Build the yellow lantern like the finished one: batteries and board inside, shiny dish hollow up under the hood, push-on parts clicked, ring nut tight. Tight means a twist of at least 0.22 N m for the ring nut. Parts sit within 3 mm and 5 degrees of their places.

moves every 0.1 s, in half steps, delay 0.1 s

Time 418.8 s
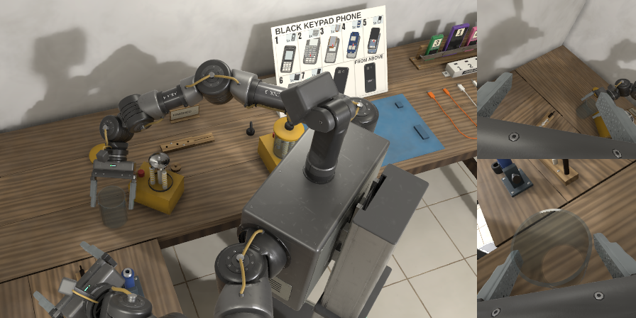C550 R433838478497565424400500503079e502768535 L432751383433540563560479577110e514749295

hold
R502484501
R502458501
R503426502499502502500
R506400505499504502500
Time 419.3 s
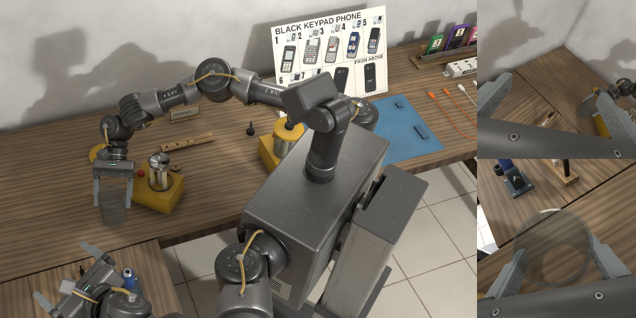C550 R434834479497565424400500503076e503763537 L432751383433540563560479577110e514749295

R510384507500506500500
R511378508500508500500
R511378508498508499500
R511378508498508499500
R522382514500508500500
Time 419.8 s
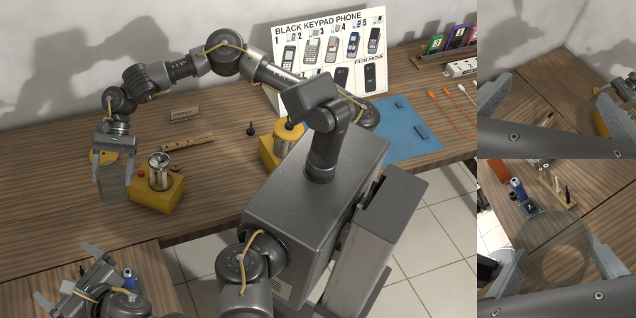C550 R436806480493564424400500510076e509745546 L432751383433540563560479577110e514749295

R538390523500508500500
R561414538500510500500
R583446552498508499500
R599476561498508499500
R602492564500508497500
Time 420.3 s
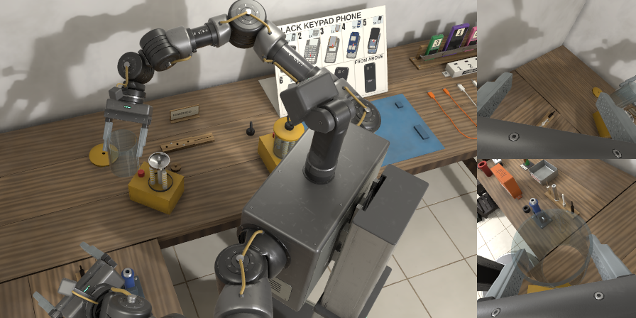C550 R449786488487565425401500517076e526734562 L432751383433540563560479577110e514749295

R588506553501506498500
R562518537500504500500
R536524519
hold
hold
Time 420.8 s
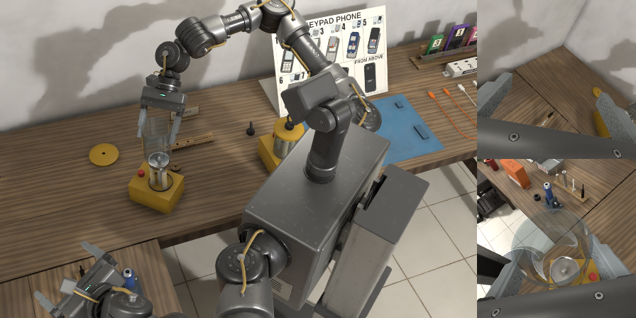C550 R465788498483564425402500521076e539736574 L432751383433540563560479577110e514749295

R500500500
hold
R502504501
R500526500
R500554500
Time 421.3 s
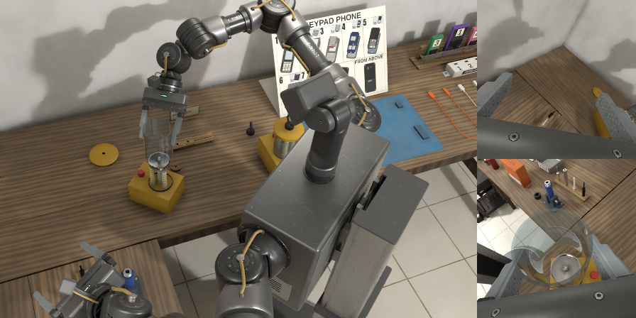C550 R465789498484565425402500521076e539737574 L432751383433540563560479577110e514749295

R502576501501500498500
R502584501
R502586501
R500582500
R502572501
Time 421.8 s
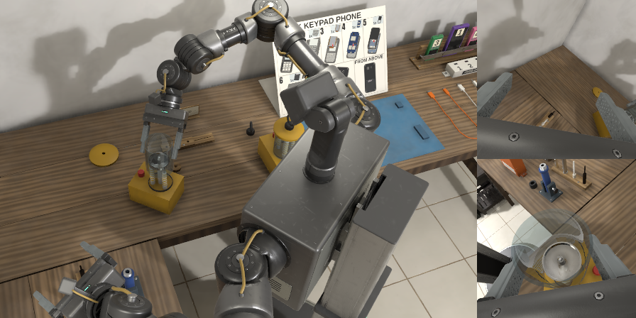C550 R465807498484565426402501521076e535747574 L432751383433540563560479577110e514749295

R500558500
R502542501
R500526500
R500516500
R500514500
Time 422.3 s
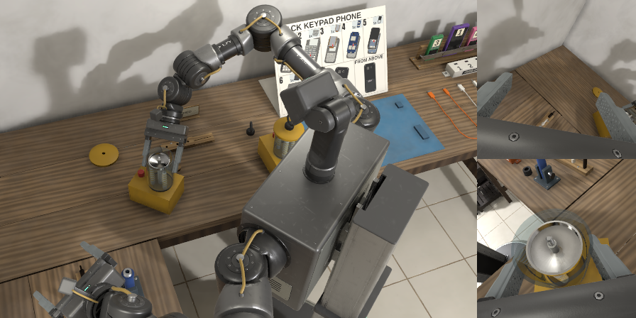C550 R465819498484565426402500521076e534753574 L432751383433540563560479577110e514749295

hold
hold
hold
R500500500500500500519
hold
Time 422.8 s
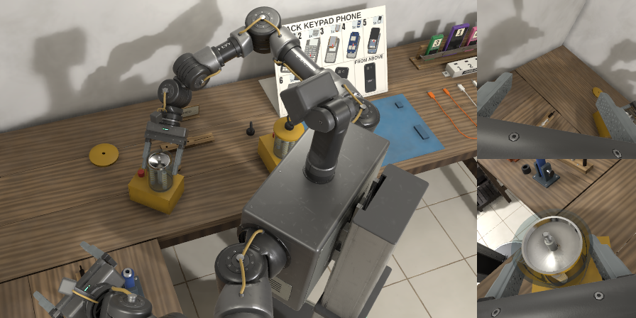C550 R465820498484565426402500521076e534754574 L432751383433540563560479577110e514749295

hold
hold
hold
hold
R506482519500500500515
R510466540e526470515
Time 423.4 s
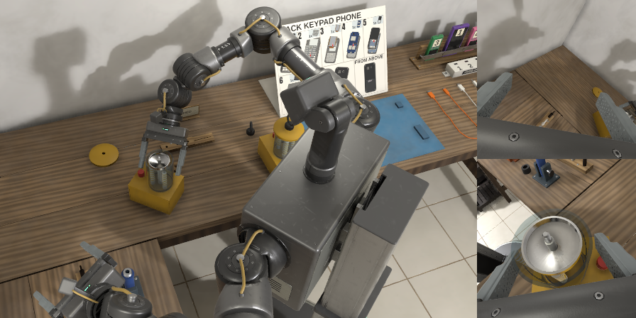C550 R465820499484565426402500521109e534754575 L432751383433540563560479577110e514749295

R514450555e535458516
R514448558
R513446560
R507454560500502500500
R482480561500512500500
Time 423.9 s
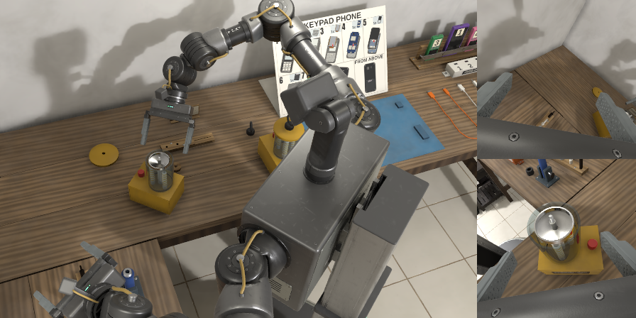C550 R468808513483565426402500522110e543745579 L432751383433540563560479577110e514749295

R451512558500522500500
R423546552498532499500
R408564546499538502500
R402574544499542502500
R400574543499542502500
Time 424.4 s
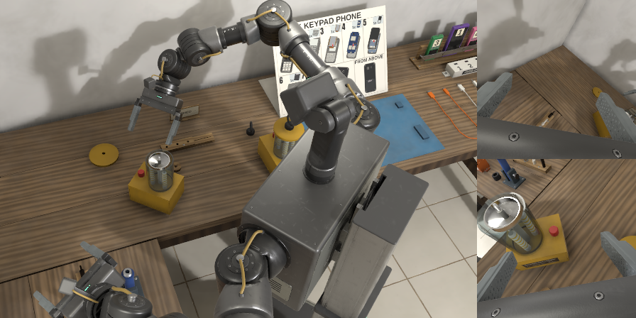C550 R451817525465564431411500545110e539754578 L432751383433540563560479577110e514749295

R401574546499542502500
R402572544499540502500
R402572544500540500500
R406568542502540501500
R425556534500532503500
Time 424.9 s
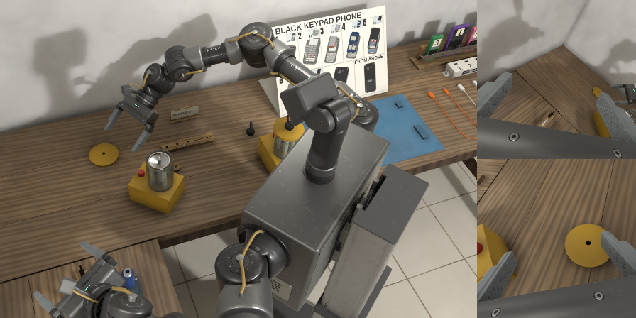C550 R428834536445564446430501571110e528769570 L432751383433540563560479577110e514749295

R446542525500524503500
R470522513
R488508506
R497502500500502500500
hold
